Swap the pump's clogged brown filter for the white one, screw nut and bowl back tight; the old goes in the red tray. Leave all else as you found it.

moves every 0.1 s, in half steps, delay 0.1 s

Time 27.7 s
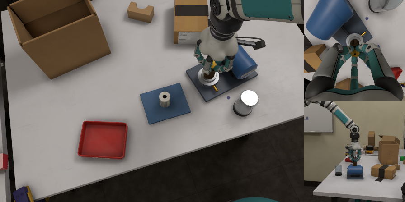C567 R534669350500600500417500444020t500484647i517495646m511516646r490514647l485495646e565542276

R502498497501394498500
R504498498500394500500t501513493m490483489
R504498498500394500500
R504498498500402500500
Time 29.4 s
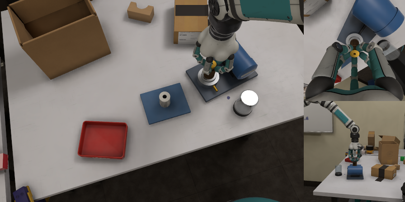C567 R534669349500600500495500400027t500480647i520494646m514518646r488517647l482493646e564542276

R503498499500606500500t500496500i502499501m501502501r498503500
R501498498500606500500m499500500r500501500
R501498498500606500500t500501500m499498500
R501498498500606500500t500501500
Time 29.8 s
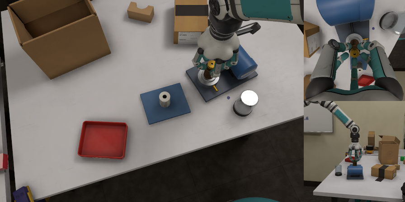C567 R534669349500600500426500432035t500475646i524493647m515521647r485520646l477492646e565542276

R503498499500606500500r500499500
R503498499500606500500
R503498499500606500500
R501498498500606500500
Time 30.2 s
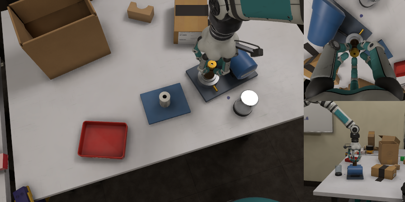C567 R534669349500600500400500504033t500475646i524493647m515519646r485520646l476492646e565542276

R501498498500606500500
R501498498500606500500
R503498499500606500500
R503498499500606500500
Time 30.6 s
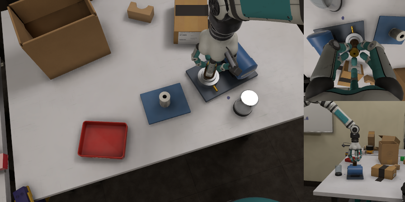C567 R534669349500600500432500573033t500475646i524493647m515519646r485520646l476492646e564542276

R502498497500606500500
R502496497500606500500
R501496498502606501500
R503498499502606501500
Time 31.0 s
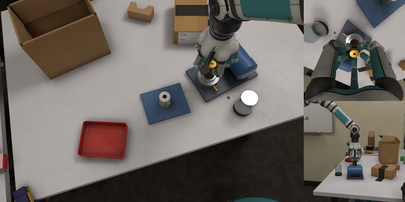C567 R534668349500600500503500600033t500475646i524493647m515519646r485520646l476492646e565542275

R503498499500606500500
R503498499500606500500
R501498498500606500500
R501498498500606500500
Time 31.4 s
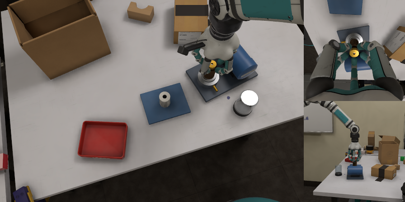C567 R534669349500600500573500568033t500475646i524493647m515519646r485520646l476492646e564542276

R501498498500606500500
R503498499500606500500
R503498499500606500500
R504498498502606501500
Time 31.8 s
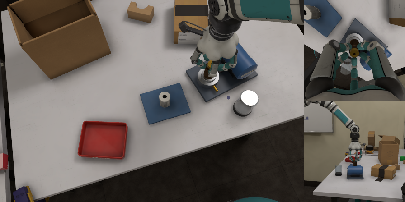C567 R534669349500600500600500497033t500475646i524493647m515519646r485520646l476492646e564542276

R502498497502606501500
R501498498500606500500
R501498498500598500500
R501498498500562500500
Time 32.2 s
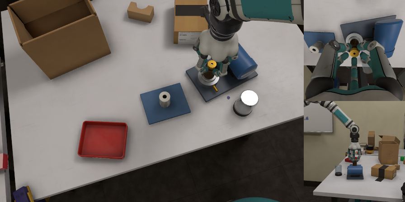C567 R534669349500600500569500428033t500475646i524493647m515519646r485520646l476492646e565542275

hold
R503498499500504500500
hold
hold
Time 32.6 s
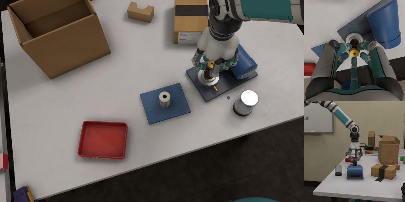C567 R534669349500600500554500416033t500475646i524493647m515519646r485520646l476492646e565542276

R501498498500498500500t500501500i498500500m499499500r501499500l501500500
Rt500504500i495501500m497496500r503497500l504501500
R501498498500498500500i495501500r503497500
R503498499500498500500t500504500i495502500m497496500r503496500l504502500
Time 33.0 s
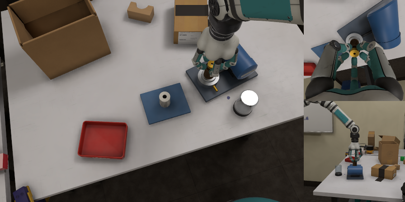C567 R534669349500600500555500417027t500478646i520494647m513517647r487518646l479493646e564542275

R503498499500498500500t500504500i494502500m497496500r503496500l504502500
R503498499500490500500t500504500i499500499m497496500r503496500l504502500
R501498498500454500500t500501500m500500499r500500499l505501500
R501500498500416500500t500502498i494502497m497496497r503496497l503501498
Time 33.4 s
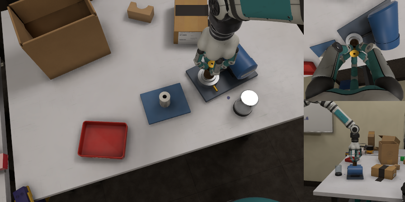C567 R534668349500600500567500426022t500481647i519494647m511515648r488516647l482494647e564542276

R501500498500398500500t500507496i486504494m493490494r508491494l509503495
R503498499499394502500t500512494i481506490m489484490r511485491l515505491
R503498499499394502500t500513494i480506489m489483489r512484489l516506490
R501498498502394501500i481507489
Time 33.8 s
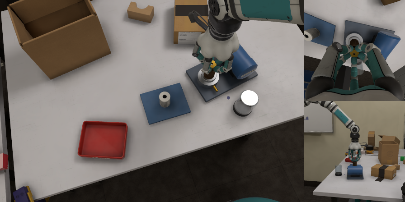C567 R534669349500600500600500493020t500482646i516494646m509514646r488514646l483494646e564542276

R501498498502394501500i482507490l517506490
R501498498500394500500
R501498498500394500500r513485489
R501498498500392500500
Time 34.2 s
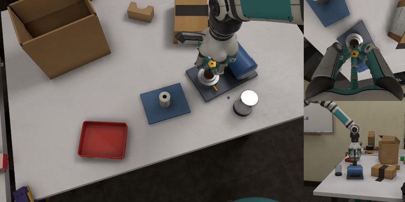C567 R534669349500600500576500565020t500482646i516494647m509514646r488514646l483495646e564542275

R503498499500392500500
R503498499500394500500
R503498499500394500500
R503498499500394500500
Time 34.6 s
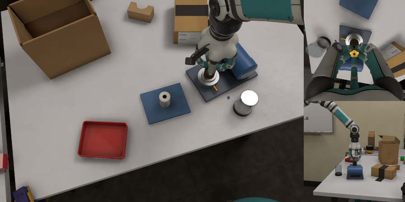C567 R534669349500600500507500600019t500482646i516494647m509514646r489515646l483495646e565542275

R501498498500394500500
R501498498500394500500t500512493i483508489m491484490
R503498499500392500500
R503498499500392500500
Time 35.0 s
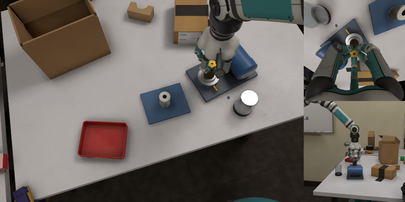C567 R534669349500600500435500576020t500482646i516494647m510514646r489515646l483495646e565542276

R503498499500394500500
R501498498501394498500
R501498498501394498500
R501498498500394500500
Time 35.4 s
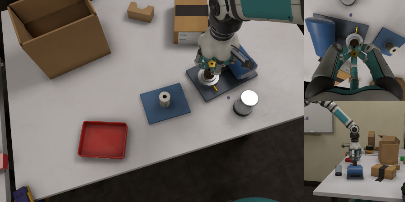C567 R534669349500600500400500508020t500482646i516494647m510514646r489515646l483495646e564542275

R501498498500394500500
R501498498500392500500
R501498498500392500500
R501498498500394500500
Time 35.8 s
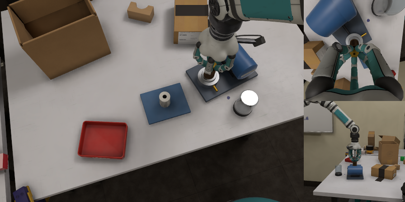C567 R534668349500600500424500435020t500482646i516494647m510514646r489515646l483495646e564542275

R501498498500394500500m491483489r513485489
R501498498500394500500
R501498498500394500500
R501498498499400502500
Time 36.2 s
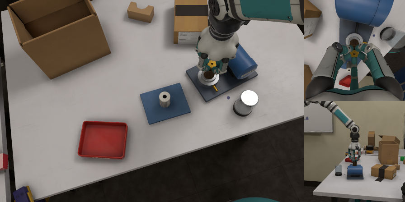C567 R534668349501600500492500400019t500482646i516494647m510514646r489515646l483495646e564542275

R501498498499436502500
R501498498502476501500
Ri483509489
hold
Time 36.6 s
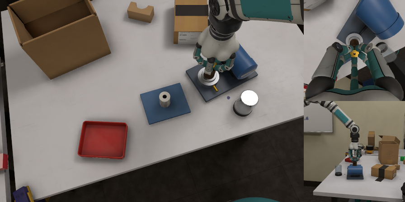C567 R534668349500600500521500402019t500482646i516494647m510514646r489515646l483495646e564542275

Rt500509495i487507492m493487492r510489492l512505492
Rt500503499i495502498m498496498r503496498l504502498
R501498498500502500500t500499500i500499500m500501500r499500500l499500500
hold
R501498498500502500500i500500499m500500499r500501500l499500500
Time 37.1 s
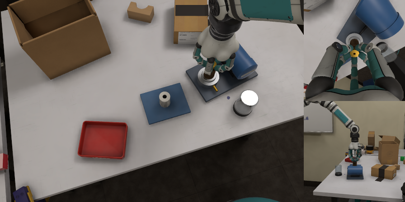C567 R534668349500600500520500402023t500481647i518493648m511516647r488516647l482495646e564542275

Rt500499499i501500499m500500499r500501499
R503498499499510502500t500497500i503500500m502502500r498502500l497499500
R503498499499546502500t500495500i504499500m503504500r497504500l496499500
R503498499500584500500t500497500m502503500r498503500l497499500
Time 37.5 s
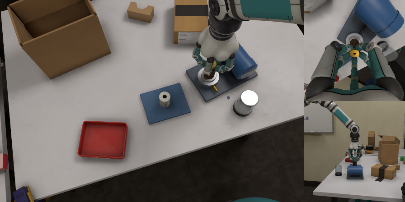C567 R534668349500600500505500400028t500478646i521493647m513517647r487518647l480494646e565542276

R501498498500602500500i503499500l498499500
R501498498500606500500i502500500
R504498498500606500500m500501500l499499500
R503498499500606500500
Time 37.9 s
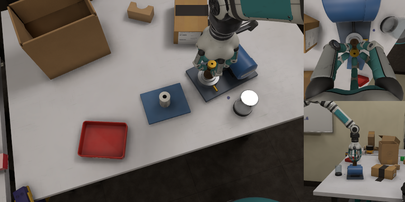C567 R534668349500600500435500424032t500476646i523492647m514519647r486520646l478493646e565542275

R503498499500606500500
R501498498500606500500
R501498498500606500500
R501498498500606500500
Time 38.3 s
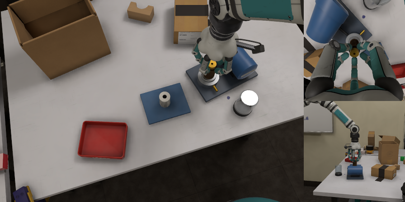C567 R534668349500600500400500492032t500476646i524492647m514520647r486520646l477493646e565542275

R503498499500606500500
R503498499500606500500
R503498499500606500500
R501498498500606500500
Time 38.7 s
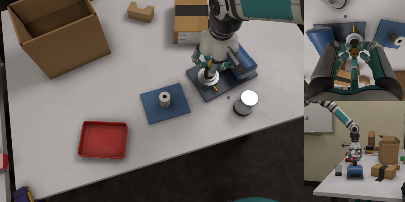C567 R534668349500600500424500565032t500476646i524492647m514520647r486520646l477493646e565542276

R501498498500608500500
R501498498500608500500
R504498498500606500500
R504498498502606501500
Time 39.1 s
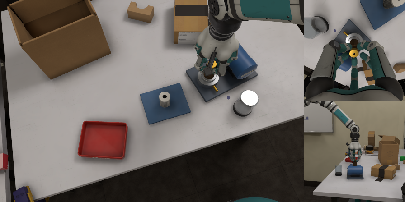C567 R534668349500600500493500600032t500476646i524492647m514520647r486520646l477493646e564542276

R503498499502606501500
R501498498500606500500
R501498498500606500500
R503498499500606500500
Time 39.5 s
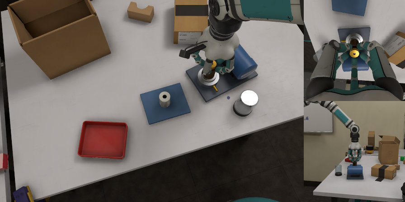C567 R534668349500600500565500576032t500476646i524492647m514520647r486520646l477493646e564542275

R503498499500606500500
R503498499502606501500
R501498498502606501500
R501496498500606500500
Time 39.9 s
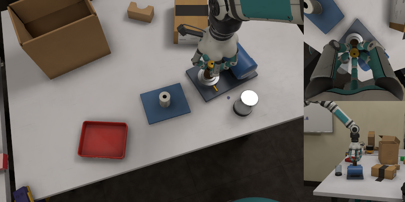C567 R534668349500600500600500508032t500476646i524492647m514520647r486520646l477493646e564542275

R501498498500606500500
R503498499500606500500
R503498499500606500500
R503498499500600500500
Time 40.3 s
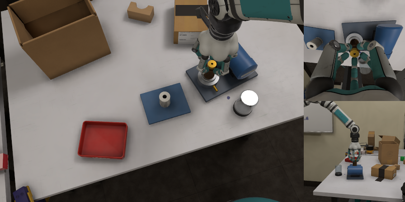C567 R534668349500600500576500435032t500476646i524492647m514520647r486520646l477493646e564542276

R502498497500564500500
hold
R501498498502504501500
hold
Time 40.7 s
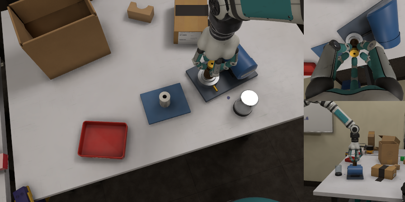C567 R534668349500600500555500416032t500476646i524492647m514520647r486520646l477493646e565542275

hold
R503498499500498500500i497501499m499498500r501499500l501500500
Rt500504500i494502499m497496500r503496500l504501500
R503498499500498500500t500504501m497496500
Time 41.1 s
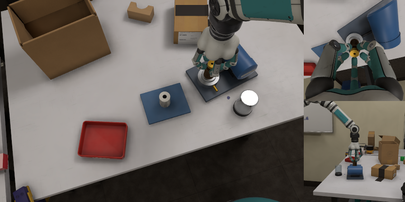C567 R534668349500600500555500417029t500477646i521493647m513518647r487519647l478493646e565542275

R501498498500498500500t500504501i495502500m497496500r503496500l504502500
R501498498500498500500t500504500i496501500m497495500r503496500l504502500
R501498498500490500500t500506500i501500500m500499500r503496500l505502500
R501498498500454500500t500503498i497501498m497496497r502497498l503501498
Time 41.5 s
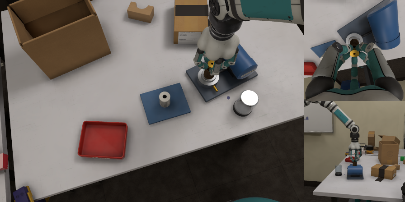C567 R534668349500600500558500419022t500482647i518494647m511516648r489515648l482494647e564542275

R501498498500416500500t500507496i489503494m493490493r506492494l509503494
R503498499500398500500t500510494i484504492m490486491r508488491l513505492
R503498499500394500500t500511494i484505491m490485490r509487491l514505491
R503496499500394500500t500512494i483505491m489485490r511486491l516506491
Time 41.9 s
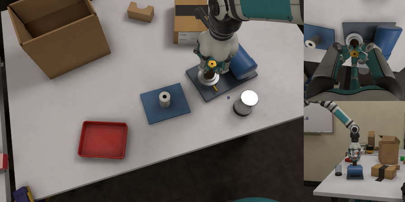C567 R534669349500600500596500474019t500483646i517495646m511515646r489514646l483494646e564542275

R501496498500394500500t500512493i483504490m489484489r512486490l517507490
R501496498499394502500l516507490
R501496498499394502500
R503496499500394500500
